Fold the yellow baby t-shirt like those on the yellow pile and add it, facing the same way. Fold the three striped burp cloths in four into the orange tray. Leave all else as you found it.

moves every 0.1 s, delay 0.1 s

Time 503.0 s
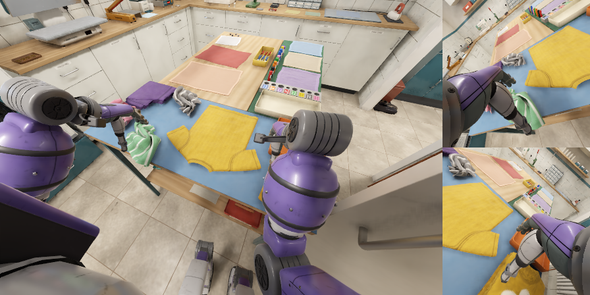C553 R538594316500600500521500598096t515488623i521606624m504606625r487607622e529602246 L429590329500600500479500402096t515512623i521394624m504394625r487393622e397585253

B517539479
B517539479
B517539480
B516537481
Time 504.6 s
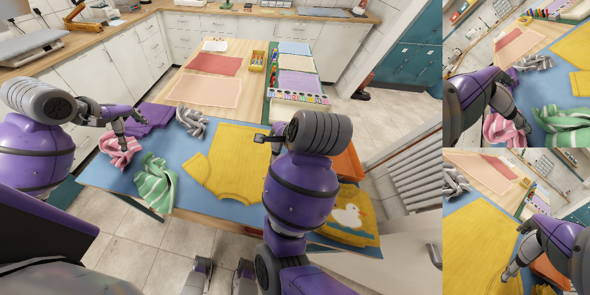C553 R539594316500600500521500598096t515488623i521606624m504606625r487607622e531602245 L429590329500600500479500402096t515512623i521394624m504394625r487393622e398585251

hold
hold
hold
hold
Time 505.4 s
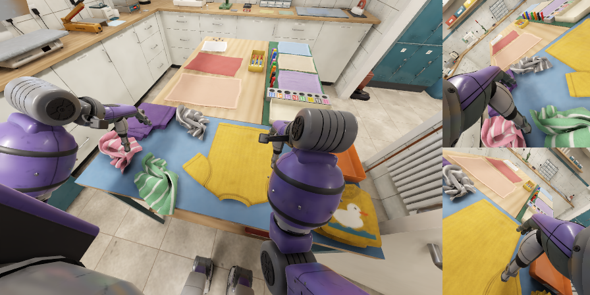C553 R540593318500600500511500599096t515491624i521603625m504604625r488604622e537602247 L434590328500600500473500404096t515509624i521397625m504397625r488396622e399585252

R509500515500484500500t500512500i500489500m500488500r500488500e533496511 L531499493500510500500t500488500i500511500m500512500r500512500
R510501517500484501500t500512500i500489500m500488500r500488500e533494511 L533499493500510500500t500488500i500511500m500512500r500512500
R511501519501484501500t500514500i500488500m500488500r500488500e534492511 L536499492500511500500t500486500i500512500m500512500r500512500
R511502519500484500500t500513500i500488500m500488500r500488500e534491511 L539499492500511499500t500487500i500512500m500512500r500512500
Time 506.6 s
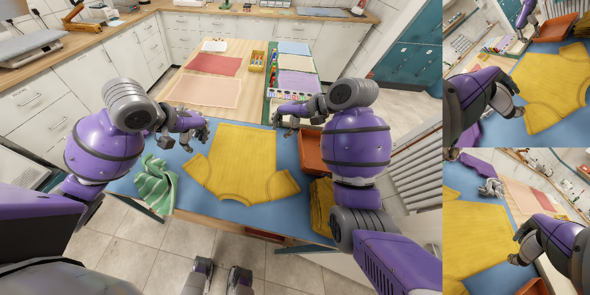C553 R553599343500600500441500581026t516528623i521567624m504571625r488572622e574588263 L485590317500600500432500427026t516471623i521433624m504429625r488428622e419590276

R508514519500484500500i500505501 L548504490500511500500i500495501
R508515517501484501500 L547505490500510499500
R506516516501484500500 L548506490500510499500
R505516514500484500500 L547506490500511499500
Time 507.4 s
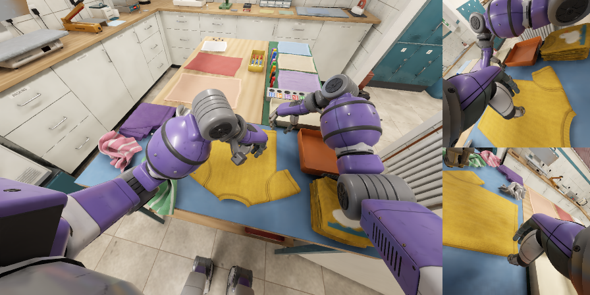C553 R558611355500600500412500547034t515522624i521571625m504572625r488572622e575576275 L523595310500600500414500449034t515478624i521429625m504428625r488428622e445593284

R501514507500494499500 L542511492500511499500e513484519
R501512506 L539513493500510499500e515487515
R501507503 L537515493500510499500
R501502501500500500500 L536516493500511499500
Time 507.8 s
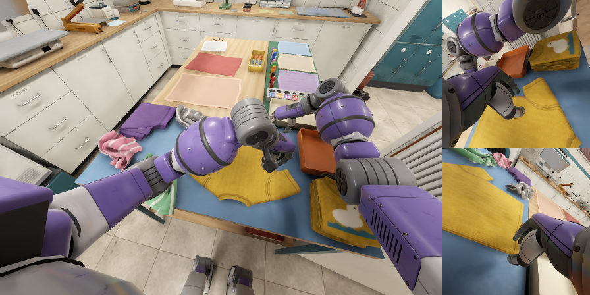C553 R559617358500600500407500538034t515522624i521571625m504572625r488572622e572570280 L543601306499600500406499466034t515478624i521429625m504428625r488428622e457588290

L533516494500510499500
L529518494500509499500
L526520495500507499500
L521521496500505500500
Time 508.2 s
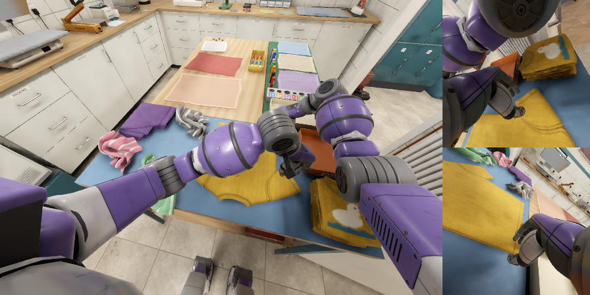C553 R559617358500600500407500537034t515522624i521571625m504572625r488572622e572569281 L555607304500600500402500478034t515478624i521429625m504428625r488428622e464587290

L516522498
L511522498
L505513499
L502504500
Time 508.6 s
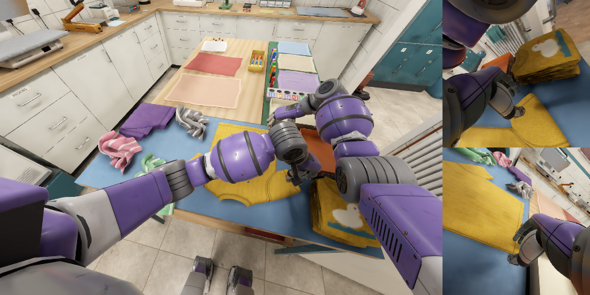C553 R559617358500600500407500537034t515522624i521571625m504572625r488572622e572570281 L563617302499600500402499482034t515478624i521429625m504428625r488428622e469589287

hold
L500500500
R500501500 L500501500
R499506499 L500506500
R499511498 L501511501
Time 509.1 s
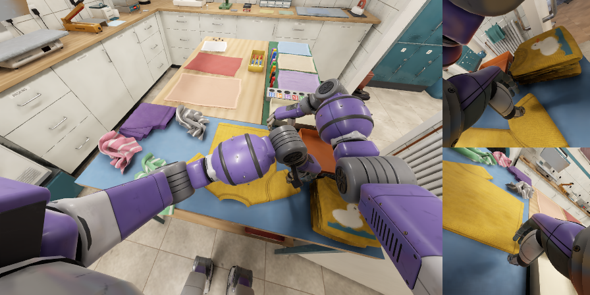C553 R559618358500600500407500538034t515522624i521571625m504572625r488572622e572570280 L563619303500600500402500482034t515478624i521429625m504428625r488428622e469589287

R500513498 L501512501
R500510499 L500510500
R500507500 L500507499
R500505501 L500505500
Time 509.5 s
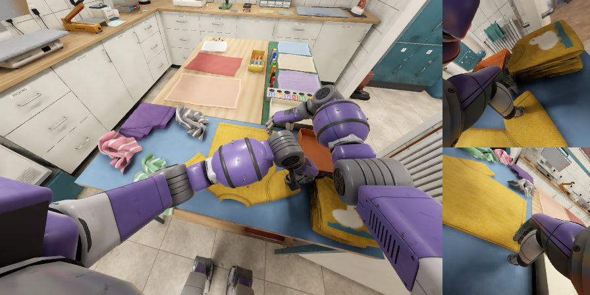C553 R559623357500600500407500537034t515522624i521571625m504572625r488572622e572571280 L563623303500600500402500482034t515478624i521429625m504428625r488428622e468590286

L500503501
R500503500
Lt500500501
hold
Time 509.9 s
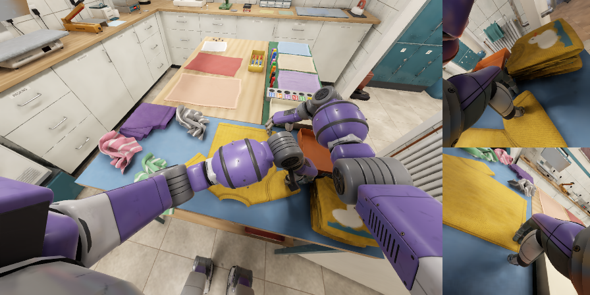C553 R559623358500600500407500537033t515522624i521570625m504571625r488572622e571570281 L563623303500600500402500482035t515478624i521429625m504428625r488428622e469590286

Rt500502501i500499501m500498501r500497500 Lt500498500i500502500m500502500r500503500
R500503500t500504500i500496500m500496500r500495500 L499503501t500495500i500505500m500505500r500505500
R499503501t500505500m500496500r500495500 L498503500r500505500
R499503501t500505500i500495500m500495500r500495500 L498503500t500495500i500505500m500505500r500505500
R499503501t500504500i500496500m500496500r500495500 L498503501t500495500i500505500m500505500r500505500
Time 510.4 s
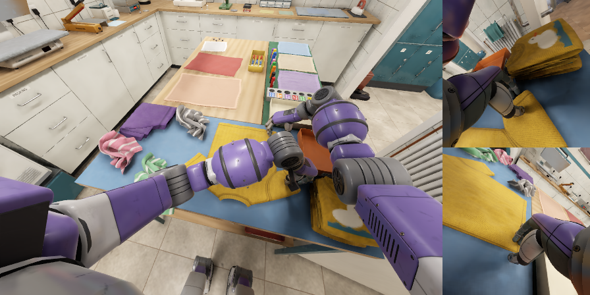C553 R558623358500600500407500537026t515526624i521567625m504567625r488567622e571570281 L563623303500600500402500482028t515475625i521433625m504433625r488433622e468590286

Rt500504500i500496500m500496500r500495500 L498503501t500495500i500505500m500505500r500505500
R500503500t500504500i500496500m500496500r500495500 L498503500t500495500i500505500m500505500r500505500
R499503500t500504500i500496500m500496500r500495500 L498503500t500494500i500505500m500505500r500505500
R499503501t500504500i500496500m500496500r500495500 L498503501t500494500i500505500m500505500r500505500
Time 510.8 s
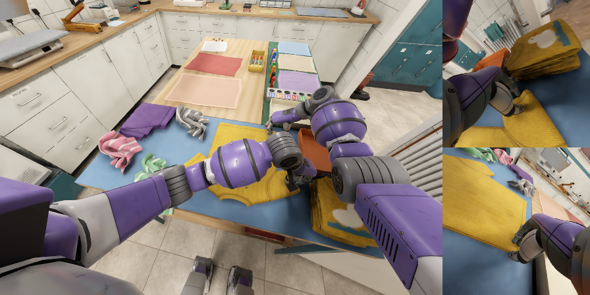C553 R557623358500600500407500537016t515531624i521562625m504562625r488561622e571570281 L562623302500600500402500482018t515472625i521439625m504439625r488439622e468590286

Rt500504500i500496500m500496500r500494500 L498503501t500493500i500505500m500505500r500505500
Rt500504500i500496500m500496500r500494500 Lt500493499i500505500m500505500r500505500
Rt499505500i500496500m500496500r500494500 Lt500492499i500506500m500505500r500505500
Rt499505500i500496500m500496500r500494500 Lt501492500i500506500m500505500r500505500
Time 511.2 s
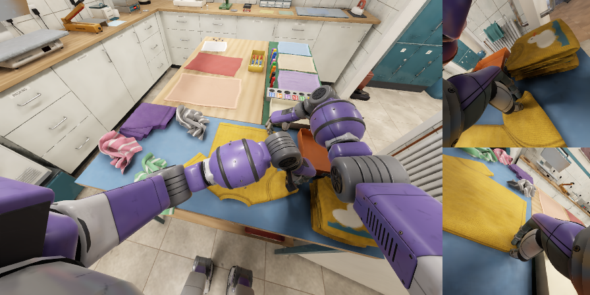C553 R557623359500600500407500537008t516535624i521558625m504558625r488555622e570570281 L562623302500600500402500482009t514467625i521444626m504444625r488445622e467590286

Rt500505500i500496500m500496500r500494500 Lt501494500i500506499m500505500r500506500
Rt500505500i500495500m500496500 Lt501493500i500506499m500506500r500505500
Rt500506500i500495500m500495500 Lt501490497i499506498m500503499
Rt500507499i500494499m500495500 Lt503474490i498515494m500506496
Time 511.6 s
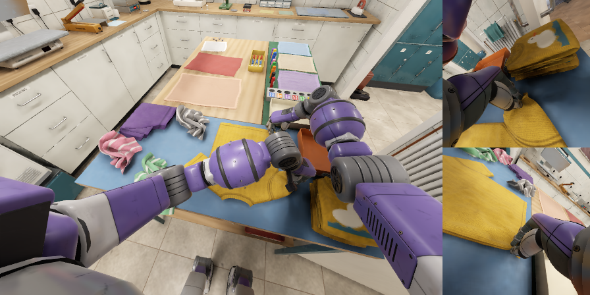C553 R557623359500600500407500537000t515540625i521554626m504553625r487548622e570570281 L562623302500600500402500482000t514463626i521450626m504450626r487452622e467590286

Ri500498499m500495500 Lt506460479i497521489m501511493
Rt501510497i499493498m500498499 Lt507458476i498522488m501514492
Rt503525490i498484494m500495497 Lt507459476
Rt506537480i497476489m501491494 Lm501514492
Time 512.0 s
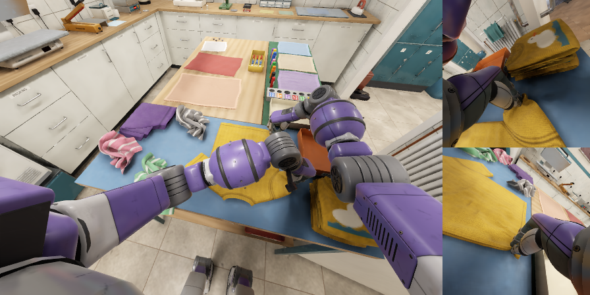C553 R557623359500600500407500537000t514542625i521553626m504549626r488547622e570570281 L562623302500600500402500482000t513458624i521454624m504449626r488453622e467590286

Rt506539477i498475487m501489494
hold
R501503499
hold
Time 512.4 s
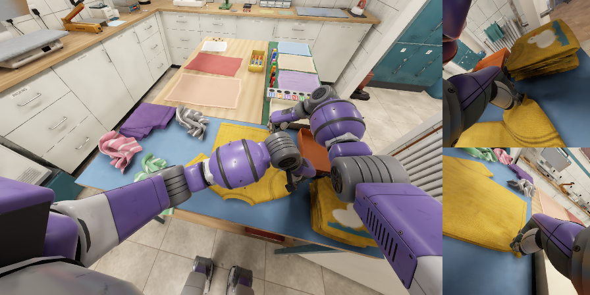C553 R557623359500600500407500537000t513548623i521550626m504550625r488547622e570570281 L562623302500600500402500482000t513457624i521454624m504448626r488453622e467591285

hold
R500499499 L498497501500502500500
R500496500 L497491502500503500500
R499493500m501488493 L496487502500504500500t508463478
R498491501 L495486502500504500500m501516491
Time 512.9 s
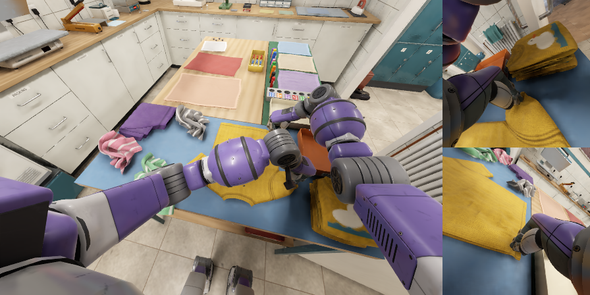C553 R557621359500600500407500537000t513549623i521550626m503550625r488547622e570570281 L561620303500600500401500486000t512455623i521454624m504447627r488453622e466589287

R497492500 L494486501500504500500
R496492501t508533480 L493487502500504500500
R495493501 L493488503500505500500
R496493501t503494502i500501500m502501500r500504500 L493490502499504500500
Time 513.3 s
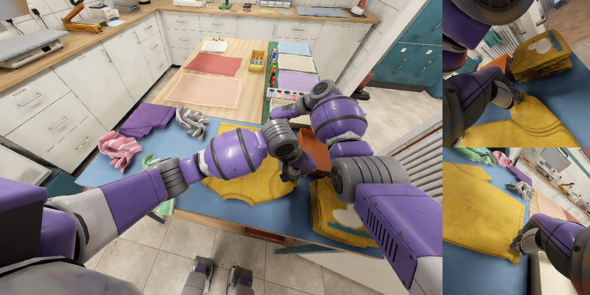C553 R555618359500600500407500538000t512551622i521549625m502549625r488547622e570570281 L558614304500600500400500492000t513454623i522453624m506447627r488453622e464587290

Rt503493502 L496493501
R499499500t503497500i499498499m502499499 L498497500500501500500
Rt503509495i499491496m501496498r500501500
Rt503512494i499490496
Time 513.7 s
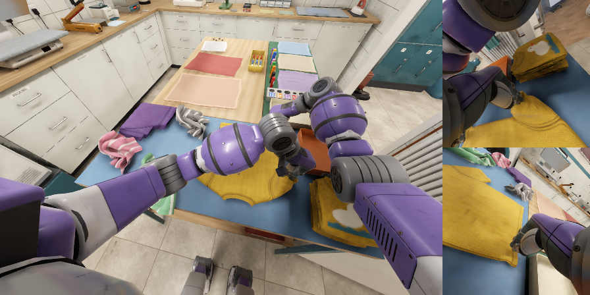C553 R554616359500600500407500537000t513548622i522551626m503550625r488551622e570570281 L557612304500600500400500495000t513454623i522453624m506447627r488453622e463587291

Rt502507497i500493498m500498499
Rt501498500i500498500m500500501
Ri500499500e506498499
Rt500497500e511495498
Rt500498500m500501500e513493498
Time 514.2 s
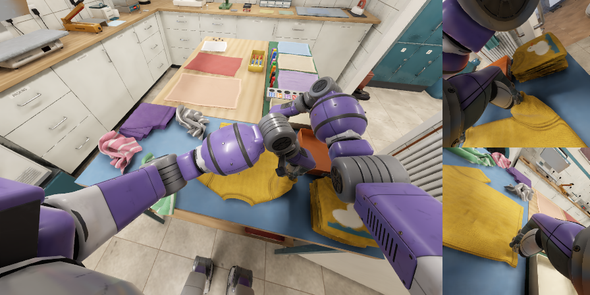C553 R554616359500600500407500537000t514546622i523551626m503550626r488551622e572569281 L557612304500600500400500495000t513454623i522453624m506447627r488453622e463587291

Re513492499
Rt500500499e513492499
Re512491499
Rt500499500i501499500m499501500e512491499
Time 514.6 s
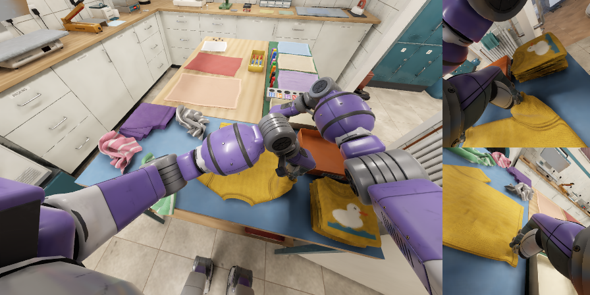C553 R554616359501600500407501537000t513545622i523551626m503550625r488551622e576566281 L557612304500600500400500495000t513454623i522453624m506447627r488453622e463587291

R501500499500506501500t500494501i501505501m499506501r500506501
R502500499500513500500t500480503i502516503m498518502r500512500
R502500498500517500500t500472502i500526501m499524501r500522501
R502499498500518501500t500476501i501525501m500517500r500516500
